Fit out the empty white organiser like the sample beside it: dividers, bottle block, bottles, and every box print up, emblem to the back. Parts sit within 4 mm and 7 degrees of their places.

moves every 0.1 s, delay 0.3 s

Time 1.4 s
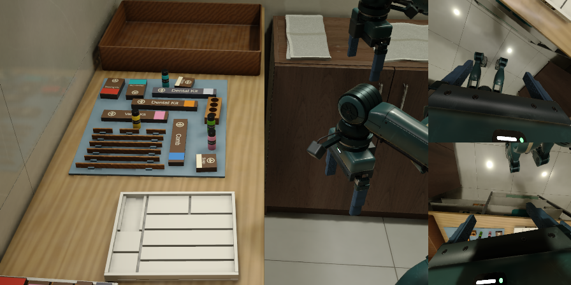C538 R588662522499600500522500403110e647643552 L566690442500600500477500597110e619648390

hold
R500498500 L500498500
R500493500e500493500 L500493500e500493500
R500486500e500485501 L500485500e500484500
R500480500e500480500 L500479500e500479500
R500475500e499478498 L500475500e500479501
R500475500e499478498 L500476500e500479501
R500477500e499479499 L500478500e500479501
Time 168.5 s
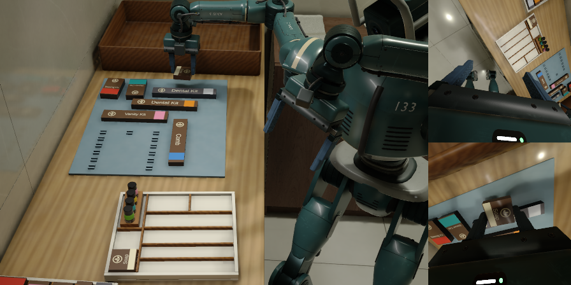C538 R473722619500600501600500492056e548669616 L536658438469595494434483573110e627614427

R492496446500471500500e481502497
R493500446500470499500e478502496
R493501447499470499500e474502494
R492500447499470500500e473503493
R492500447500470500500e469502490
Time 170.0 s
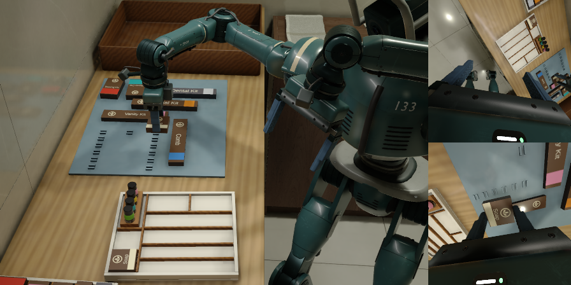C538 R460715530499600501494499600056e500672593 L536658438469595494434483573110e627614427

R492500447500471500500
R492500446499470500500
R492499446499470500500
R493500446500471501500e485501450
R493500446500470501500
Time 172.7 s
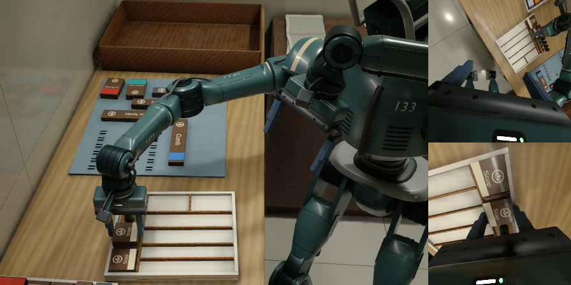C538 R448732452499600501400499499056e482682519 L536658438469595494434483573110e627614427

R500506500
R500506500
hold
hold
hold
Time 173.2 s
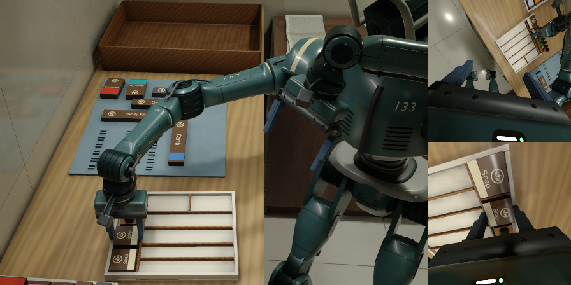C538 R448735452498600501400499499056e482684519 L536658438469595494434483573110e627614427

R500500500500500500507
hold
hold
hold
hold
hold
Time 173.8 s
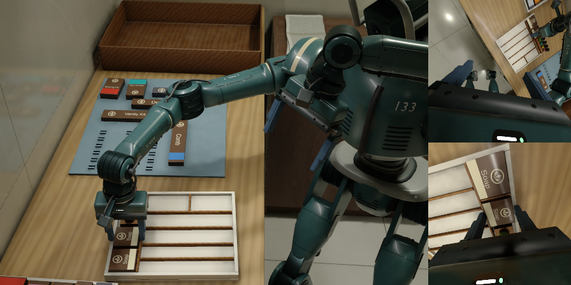C538 R448736452498600501400498499063e482684519 L536658438469595494434483573110e627614427

R500496500
R500491500
R499480504500502500500
R499471511500504500497
R497468523500508500500
R495472535500513500497
R494482543500516500500
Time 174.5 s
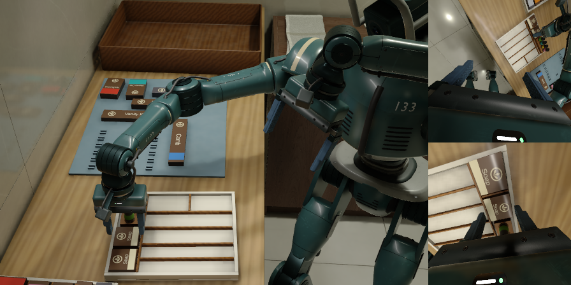C538 R448727454498600501400498502060e481681521 L536658438469595494434483573110e627614427

R493492549500518499500
R492498551500519499500
R493500551500519500500
R493500552500519500500
R493500552501518499500
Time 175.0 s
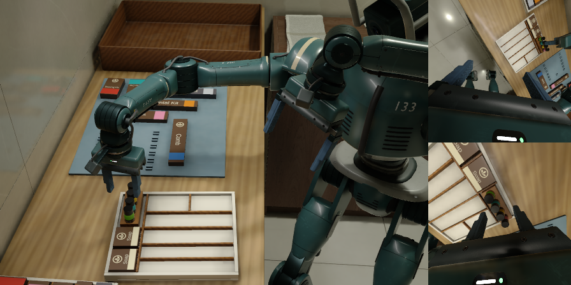C538 R445719478499600500405499532057e479678544 L536658438469595494434483573110e627614427

R493500550501518499500
R493501550500519500500
R493500550500519500500
R493500552500519500500
R493500551500518500500
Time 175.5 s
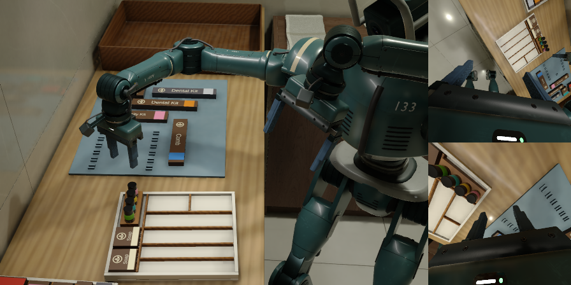C538 R441719506499600500423499564057e484677567 L536658438469595494434483573110e627614427

R492500551500518500500
R492500551501519500500
R493500550501519500500
R493500550500519500500
R493500551500519500500e515498519
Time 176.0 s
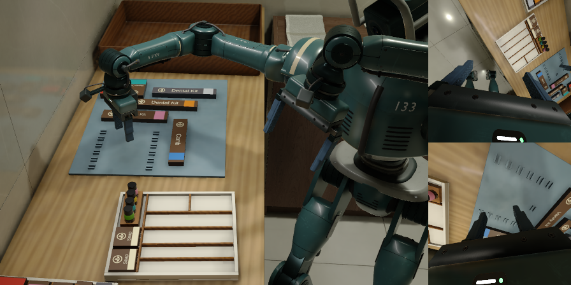C538 R437719535499600501451499587057e494674585 L536658438469595494434483573110e627614427

R493500552500518500500
R493501551500518500500
R493505548501518500500
R493510542501516500500
R495516530500511500500
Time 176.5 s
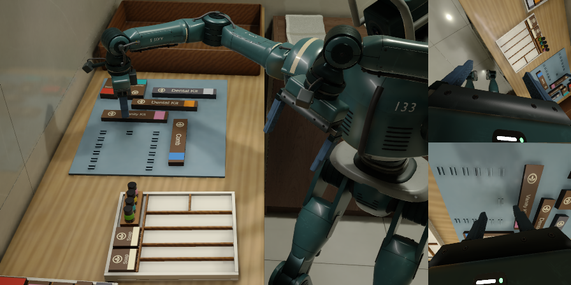C538 R434719564500600500485500599057e502671594 L536658438469595494434483573110e627614427

R497520519500507500500
R499517509
R500510502
R500504500
R500501500
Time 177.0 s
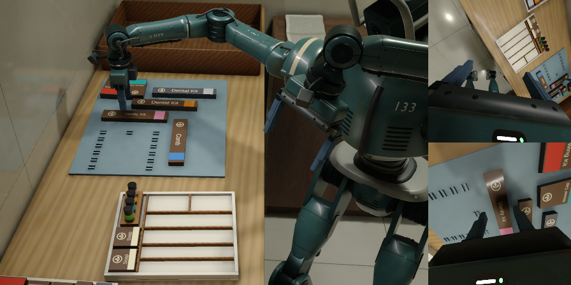C538 R431728579500600501504499600057e504671597 L536658438469595494434483573110e627614427

hold
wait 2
R500502500500501500500
R500504500
R500510499
R500515499
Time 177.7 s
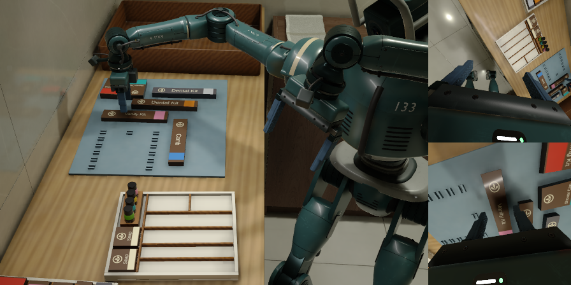C538 R432729579500600501505499600057e504671597 L536658438469595494434483573110e627614427

R500517500
R500516500
R500511500
R500506500
hold
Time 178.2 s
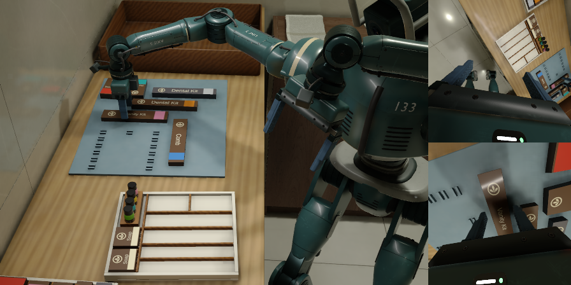C538 R432737579500600501505499600057e504671596 L536658438469595494434483573110e627614427

R500501500
R500500500500500500497
hold
R500500500500500500497
hold
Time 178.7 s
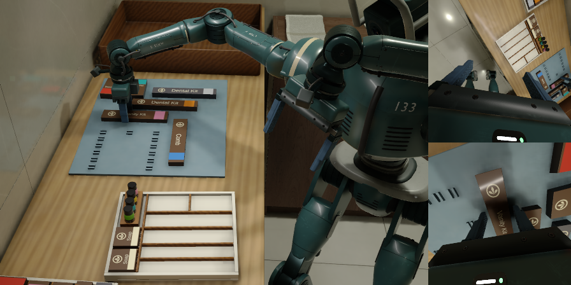C538 R432738579500600501505499600054e504671596 L536658438469595494434483573110e627614427

R500500500500500500497
hold
R500500500500500500497
hold
R500500500500500500497
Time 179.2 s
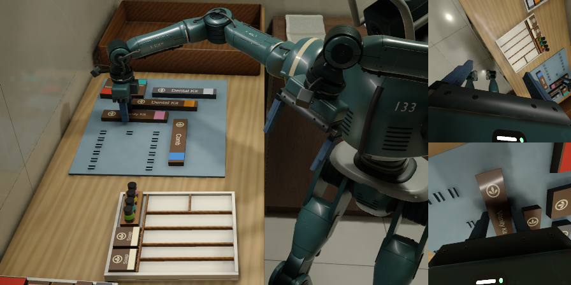C538 R432738579500600501505499600048e504671596 L536658438469595494434483573110e627614427

hold
R500500500500500500497
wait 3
R500497500
R500493499
R501483499e501502502
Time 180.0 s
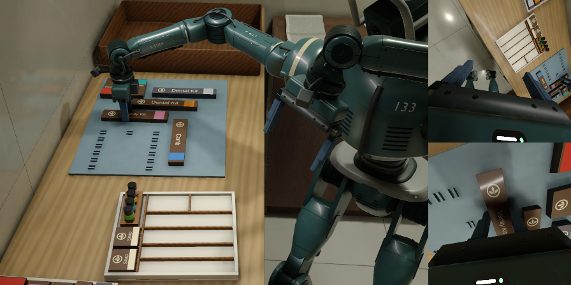C538 R432738579500600501505499600042e504671596 L536658438469595494434483573110e627614427

R501473497e504502503
R504466490
R508463481500499500500
R513467470
R517475462
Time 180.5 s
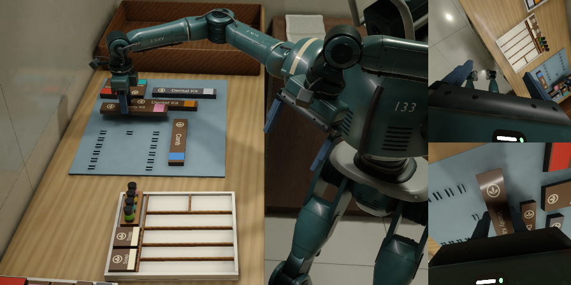C538 R432727576500600501505499600042e505671597 L536658438469595494434483573110e627614427

R519485456
R520493452500499499500
R520498452
R520500452500499500500
R521501452
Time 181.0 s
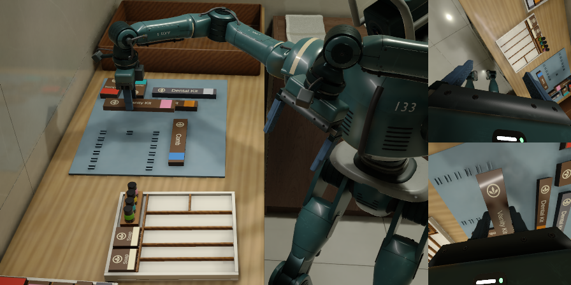C538 R441715555500600501504499600042e504670596 L536658438469595494434483573110e627614427

R521500452
R520500452499499499500
R519500452
R520500452500499500500
R520500453
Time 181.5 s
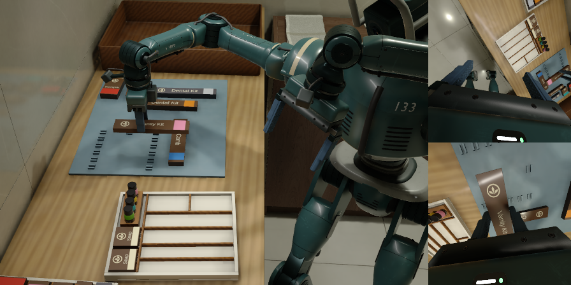C538 R454715525500600501502499600042e496672588 L536658438469595494434483573110e627614427

R520500453e481506469
R520500452499499500500e482504466
R520500451e483503463
R520501452500499500500
R520505453
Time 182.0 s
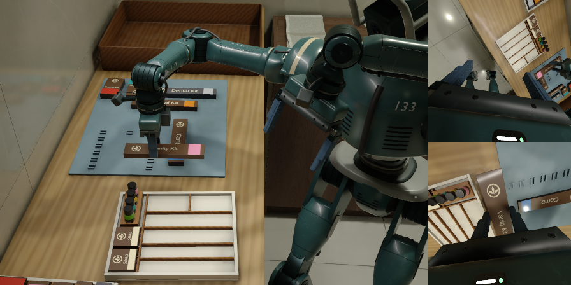C538 R464715501499600500501500600042e486676571 L536658438469595494434483573110e627614427

R520510453
R518519457
R515526463499499500500
R511527475
R506523485
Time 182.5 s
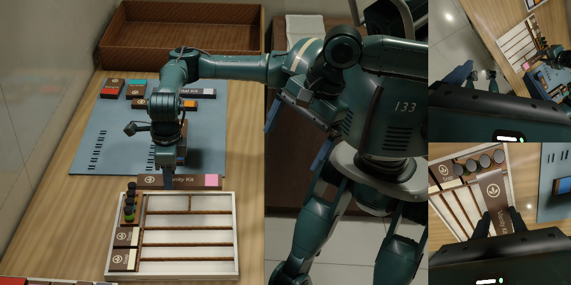C538 R475719475499600501500499600042e479680548 L536658438469595494434483573110e627614427

R503516493
R501508498
hold
hold
hold
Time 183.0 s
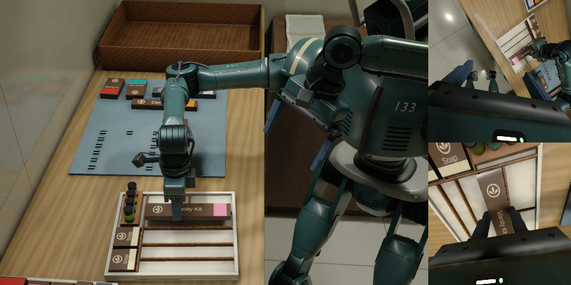C538 R478730467499600500499500600042e479684542 L536658438469595494434483573110e627614427

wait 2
R500504500
R500508500500500499500
R500508500
R500506500
R500506500
R500506500
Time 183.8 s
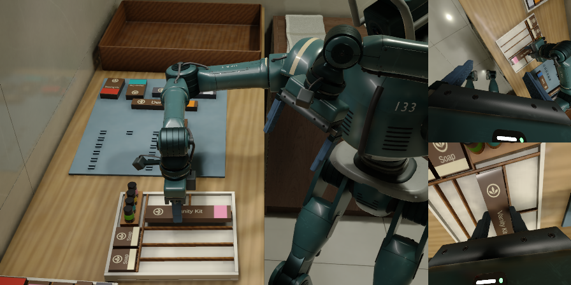C538 R478732467500600500499500600042e479685542 L536658438469595494434483573110e627614427

R500506500
R500505500
hold
R500501500
hold
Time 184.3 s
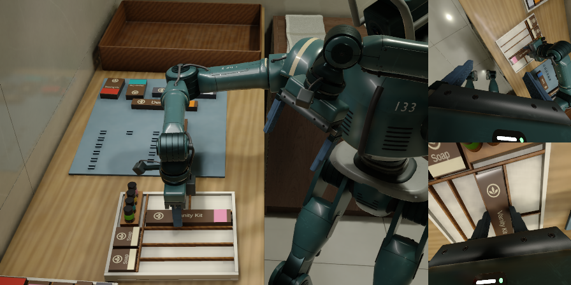C538 R478735467500600500499500600042e479686542 L536658438469595494434483573110e627614427

hold
R500500500500500500507
hold
hold
hold
hold
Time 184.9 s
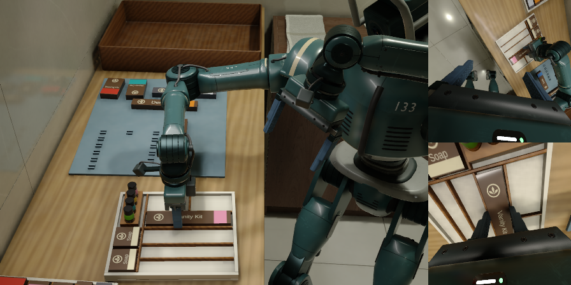C538 R478736467500600500499500600049e480686542 L536658438469595494434483573110e627614427

hold
R500496500
R500491501
R500482505500502500500
R499476511500506500508
R499480523500512500500
R498487535500518500500
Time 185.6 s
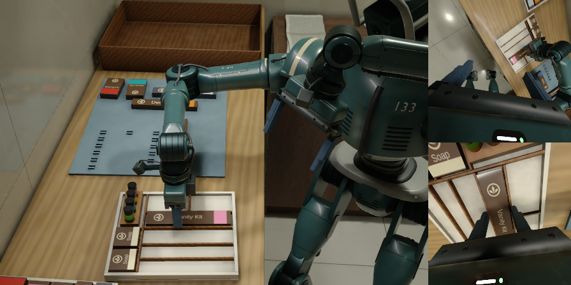C538 R478733467500600500499500600049e479684543 L536658438469595494434483573110e627614427

R497494546500524500500
R497499552501528500500
R497500554501529500500
R497500554500529499500
R497500555500529499500
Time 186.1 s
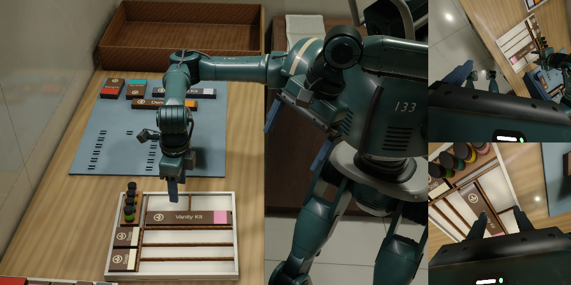C538 R477725485499600499532501595057e483680563 L536658438469595494434483573110e627614427

R497500555501529500500
R497500554501529500500
R497500554500529500500e537486540
R497500555500529500500
R496500554500528500500
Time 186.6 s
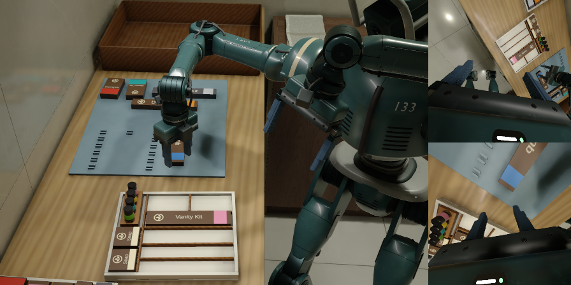C538 R475725516500600500578501563057e498671591 L536658438469595494434483573110e627614427

R497500550501526499500
R498500543501523499500
R498502533501517500500
R498505520500511500500e514499507
R499507509500505500500e505503503
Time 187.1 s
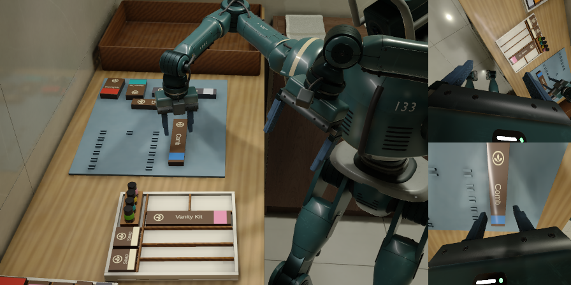C538 R474725545500600500599500514057e520664607 L536658438469595494434483573110e627614427

R500507503
R500504500
hold
hold
hold
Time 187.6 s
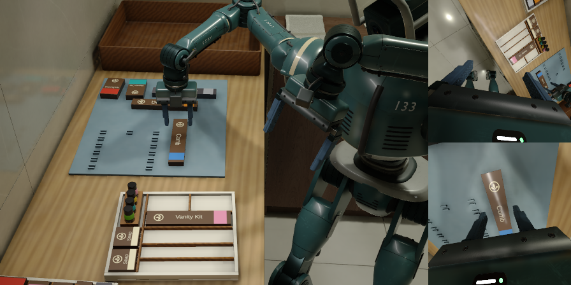C538 R474728553500600500600500500057e523664609 L536658438469595494434483573110e627614427

hold
R500502500
R499505500
R499510499
R499515499500501500500
R499517500
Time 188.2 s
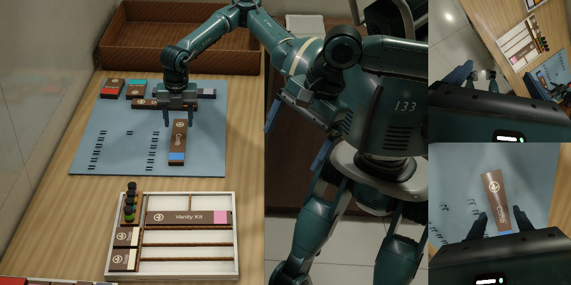C538 R473729553500600500600500500057e523664608 L536658438469595494434483573110e627614427

R500516501
R500511500
R500506500
hold
hold
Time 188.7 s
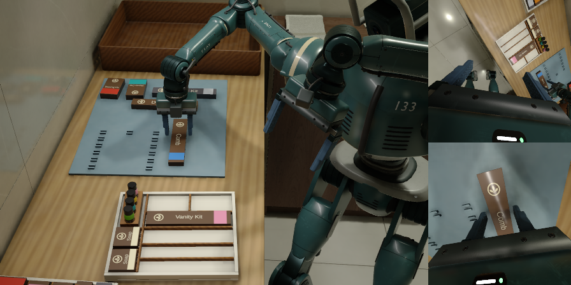C538 R473737552500600500600500500057e521664608 L536658438469595494434483573110e627614427

R500500500500500500497
R500500500500500500496
hold
R500500500500500500497
hold
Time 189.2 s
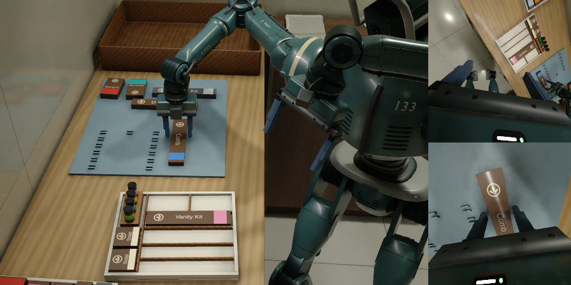C538 R473738552500600500600500500053e521664607 L536658438469595494434483573110e627614427

R500500500500500500497
hold
R500500500500500500497
hold
R500500500500500500497
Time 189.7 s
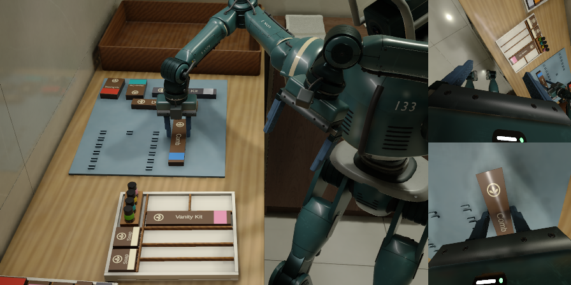C538 R473738552500600500600500500047e521664607 L536658438469595494434483573110e627614427

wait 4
R500496500
R500490499
R500480498500499500500
R501472495500497500500e502502501
R502474484500492500500e493505497
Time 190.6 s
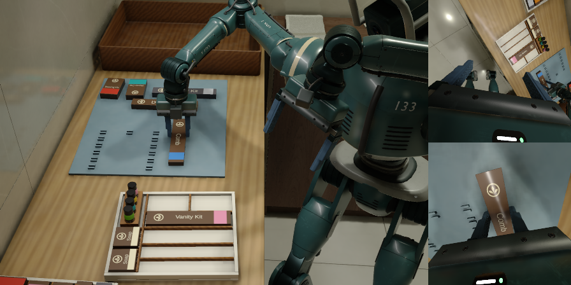C538 R473737552500600500600500499042e522664608 L536658438469595494434483573110e627614427

R502481472500487500500e481506490
R501491459500481500500e469507482
R502498450500477500500e461510474
R503500444500474500500e457512467
R503501443500474500500e458516464
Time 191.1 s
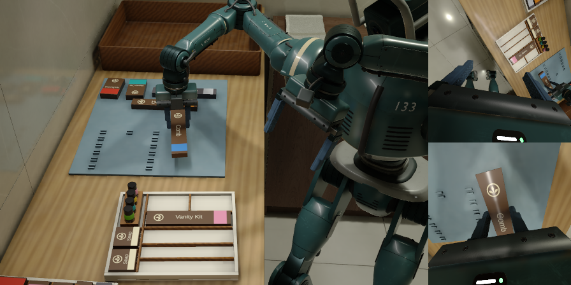C538 R474725543500600500599500515042e514666604 L536658438469595494434483573110e627614427

R503500444500474500500
R503500444500474500500
R503500444500474500500
R503500444499474500500
R503500443499474500500
